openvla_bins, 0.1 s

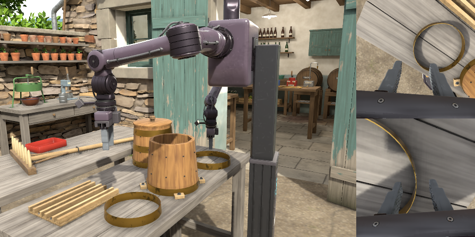R 202 169 1845, 3 96 28, 16 -28 95, 43. L -240 89 1028, 2 98 20, 6 -20 98, 44. Base. Camera 594, -1 -98 -19

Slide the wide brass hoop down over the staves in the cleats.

128 128 128 128 128 128 100 127 128 128 128 128 128 102 128 128 128
